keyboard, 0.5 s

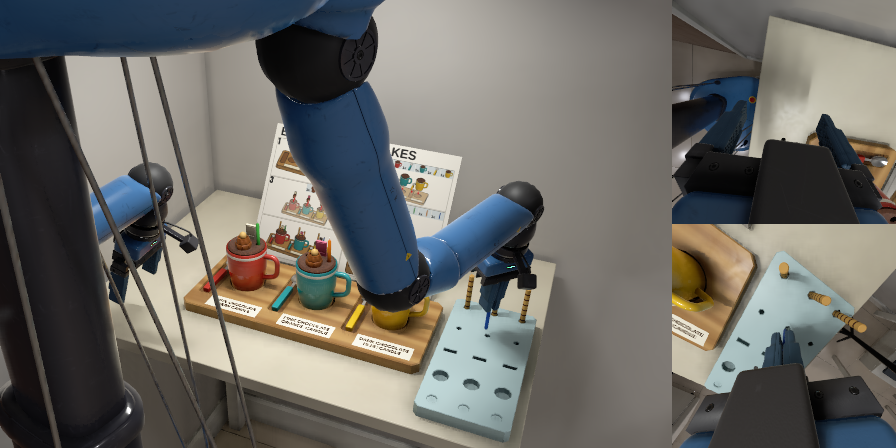R 300 743 989, -5 99 13, 92 -1 39, 5. L -357 741 1029, -27 96 10, 34 0 94, 94. Base. Camera 843, 1 51 86, 100 -3 0

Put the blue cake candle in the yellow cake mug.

R> a68 r52 w25 q1
